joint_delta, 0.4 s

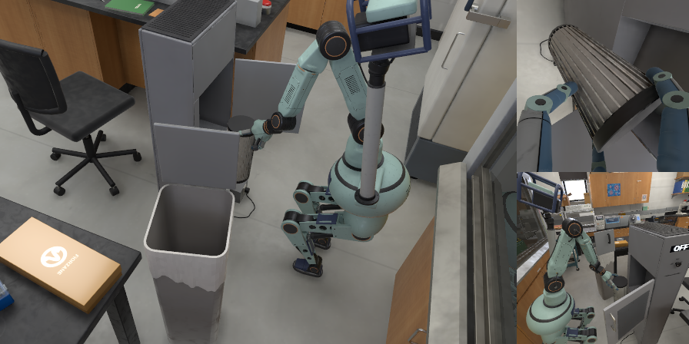R joints -22 14 140 63 -37 -23, 417 51 738, 61 -27 -75, 68 -30 66, 117, tips 0 -51 151, 72 32 146, -66 25 150. Torso joints 88. Camera 21 1307 1869, 18 -68 -71, -93 -35 10

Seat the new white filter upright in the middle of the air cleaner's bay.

R599387459577619280485t500506499i462490505m541498502
